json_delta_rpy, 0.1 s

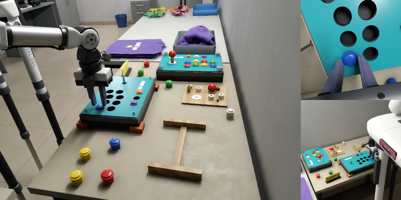R 582 -9 80, 0 -1 -100, 99 15 0, 28. Base. Camera 1004 -554 480, -33 78 -52, 93 35 -7

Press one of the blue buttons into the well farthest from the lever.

{"arm": {"position": {"x": 9.8, "y": -10.3, "z": 7.6}}}
